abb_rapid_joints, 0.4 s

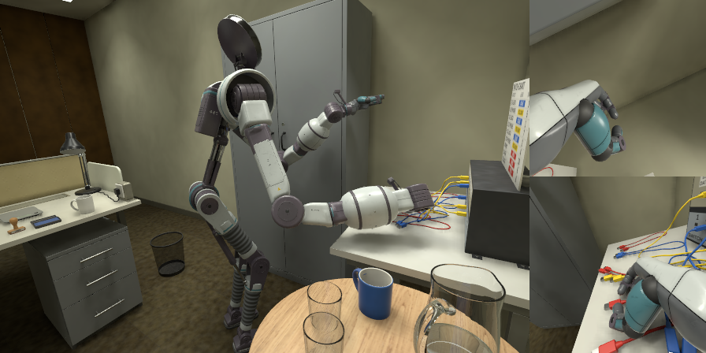R joints 21 29 28 86 83 -92 -20, 530 -471 792, -20 70 -69, 96 28 0, 9, tips 24 37 133, 26 79 136, 9 54 93. L joints 59 -2 -43 108 -22 -49 133, 754 -246 1279, 49 -85 18, -87 -50 0, 7, tips 24 -39 133, 26 -78 135, 9 -54 93. Torso joints 493. Base. Camera -328 -1248 1251, 37 90 -24, 92 -40 -7
T_ROB_R: MoveAbsJ [20.5,29.2,28.1,86.2,83.0,-92.3,-20.4], vmax, fine, tool0;
T_ROB_R: g_MoveTo 9.2;
T_ROB_R: Set_thumb [24.1,37.0,133.3];
T_ROB_R: Set_index [26.3,79.2,135.7];
T_ROB_R: Set_middle [8.9,54.0,92.8];
T_ROB_L: MoveAbsJ [58.6,-2.0,-42.8,108.3,-22.1,-48.7,132.7], vmax, fine, tool0;
T_ROB_L: g_MoveTo 6.7;
T_ROB_L: Set_thumb [23.9,-39.0,133.0];
T_ROB_L: Set_index [26.4,-77.9,135.2];
T_ROB_L: Set_middle [8.8,-54.3,92.7];
Set_torso [492.7];
Set_base [0.0,0.0,0.0];

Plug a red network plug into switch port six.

T_ROB_R: MoveAbsJ [19.8,28.5,27.9,86.3,82.8,-91.7,-21.1], vmax, fine, tool0;
T_ROB_R: g_MoveTo 9.3;
T_ROB_R: Set_thumb [24.2,37.3,133.3];
T_ROB_R: Set_index [26.3,78.8,135.7];
T_ROB_R: Set_middle [8.9,54.0,92.9];
T_ROB_L: g_MoveTo 6.3;
T_ROB_L: Set_thumb [24.0,-39.6,133.3];
T_ROB_L: Set_index [26.4,-77.6,135.1];
T_ROB_L: Set_middle [8.8,-53.8,92.4];
